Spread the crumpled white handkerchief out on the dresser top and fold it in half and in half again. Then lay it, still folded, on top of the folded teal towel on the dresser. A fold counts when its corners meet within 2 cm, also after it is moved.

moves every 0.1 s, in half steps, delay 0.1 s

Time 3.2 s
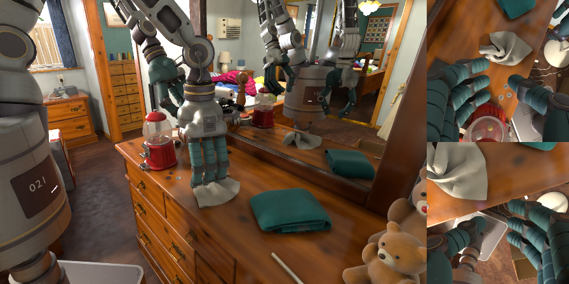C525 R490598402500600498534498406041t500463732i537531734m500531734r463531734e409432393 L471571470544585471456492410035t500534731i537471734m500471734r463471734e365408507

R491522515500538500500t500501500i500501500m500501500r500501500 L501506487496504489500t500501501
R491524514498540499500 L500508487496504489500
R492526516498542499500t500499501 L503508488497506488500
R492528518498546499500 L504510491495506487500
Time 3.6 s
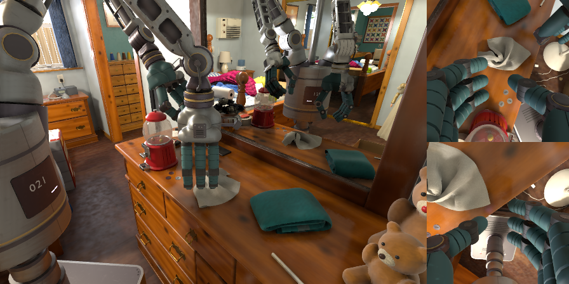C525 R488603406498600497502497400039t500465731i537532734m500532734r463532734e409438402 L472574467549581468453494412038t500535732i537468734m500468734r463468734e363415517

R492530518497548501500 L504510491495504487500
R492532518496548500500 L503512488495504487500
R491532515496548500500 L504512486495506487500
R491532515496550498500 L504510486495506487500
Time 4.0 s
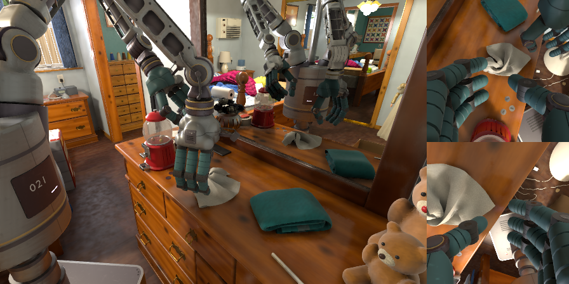C525 R487611410496600495466494406039t500465732i537532734m500532734r463532734e409446412 L473577465555576464449497414039t500535732i537468734m500468734r463468734e360428533

R491532515498550499500 L504510486495506487500e480594577
R490530513498544499500 L501510487495504487500e478592569
R493526514498538499500 L502510490494504489500e483580556
R494518513498530499500 L502506490495504491500
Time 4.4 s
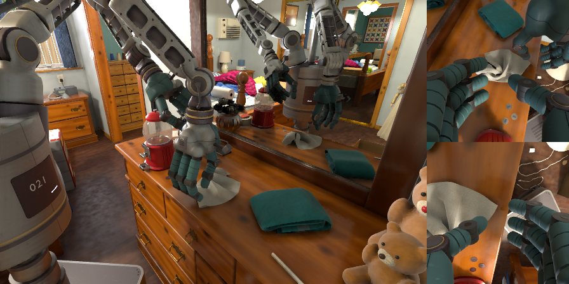C525 R485618413494600495434492425039t500465732i537532734m500532734r463532734e408455420 L475579463560570460445499416039t500535732i537468734m500468734r463468734e355444547

R495512506498522499500 L500502491499502493500
hold
R497500496500502500500
hold
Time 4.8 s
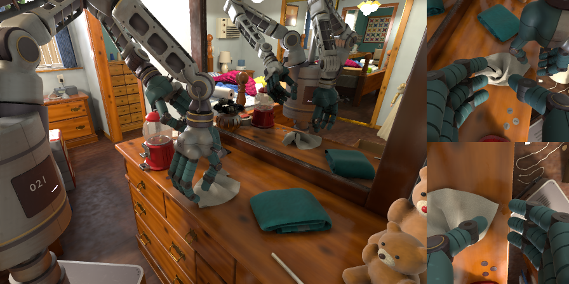C525 R485621415494600494425491435039t500465732i537532734m500532734r463532734e407459424 L476580462562567459444501417039t500535732i537468734m500468734r463468734e353453553

hold
R498496499
hold
R496494498
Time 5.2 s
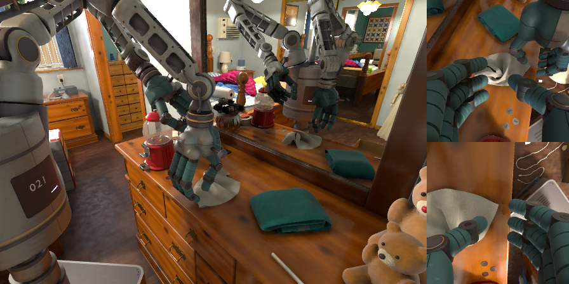C525 R485621415493600494425491435039t500465732i537532734m500532734r463532734e408459424 L476580462562567459444500417039t500535732i537468734m500468734r463468734e353453553

R496492498 L495494496
hold
hold
R497496496
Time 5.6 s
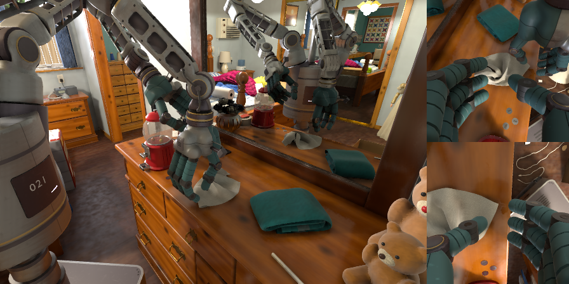C525 R485620415494600494425491435039t500465732i537532734m500532734r463532734e407458424 L475580462562567459444500417039t500535732i537468734m500468734r463468734e353453553

hold
R498500499t500497500i500504500m500504500r500504500
R503514504499500502500t500492500i500509500m500509500r500508500
R507528508
R511538510498500504500r500505500 L499496497
R507540508496500503500
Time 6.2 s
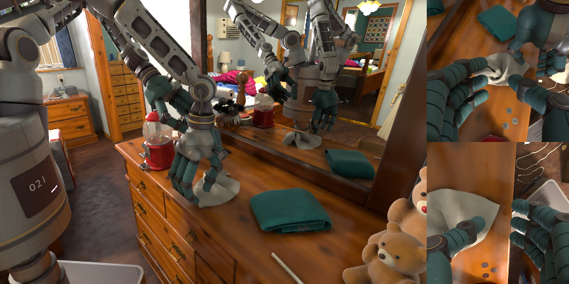C525 R486624416492599493425490435052t500459732i537539734m500539734r463539734e409462424 L475580462562567459444500417039t500535732i537468734m500468734r463468734e353453553

R504536502
R497528496
R489520490504500495500
R483512485505500494500
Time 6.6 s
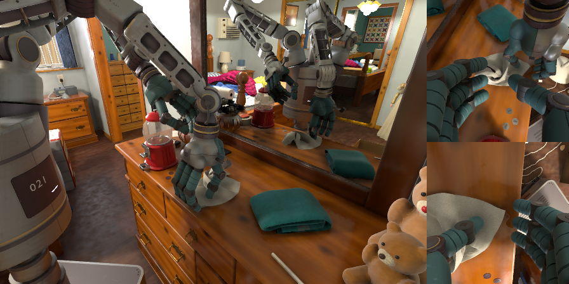C525 R487632417491599492425488435055t500458731i537541734m500541734r463541734e412470425 L475580462562567459444500417039t500535732i537468734m500468734r463468734e353453553

R473512478507502494500
R468512474508502493500
R473516477510500487500t500500501
R477518483514500484500
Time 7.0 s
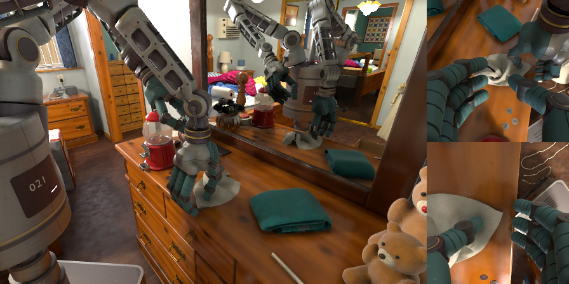C525 R484634414498600498424497435057t500456731i537541734m500541734r463541734e412463421 L475580462562567459444500417039t500535732i537468734m500468734r463468734e353453553

R481518484517500483500e535464421 L497496496500500500500
R484518488517500483500e548468392
R485518489515500487500i500499500e556484380
R486516491511500492500t500503500m500499500
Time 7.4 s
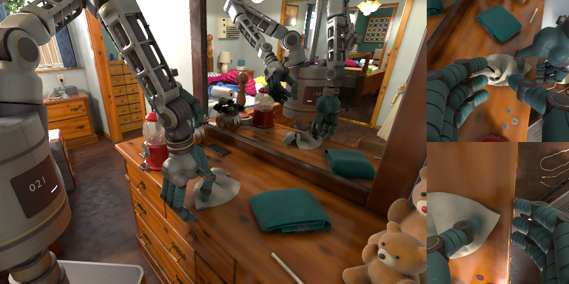C525 R481636412513599510426517435059t500454732i537542734m500542734r463541734e419451400 L475580461562567458444500417039t500535732i537468734m500468734r463468734e353453553

R488512492508502497500t500504500
R489508490505502498500
R485514489505500498500t500505499
R483516490508500497500 L498496499
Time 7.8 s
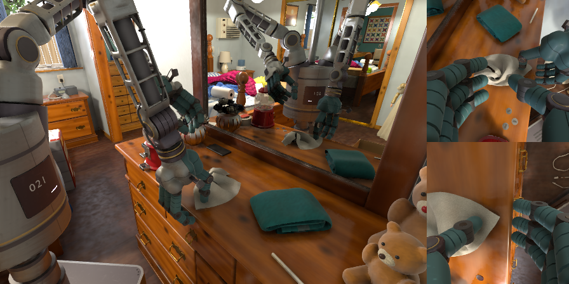C525 R480638411521596516427526437058t500454732i537541734m500541734r463541734e429449374 L475580461562567458444500417039t500535732i537468734m500468734r463468734e353453553

R489510490509500495500t500506499
R490508489507498494500e524546392
R492508489510498493500t500506499e521554390
R492508489511500490500e516562386
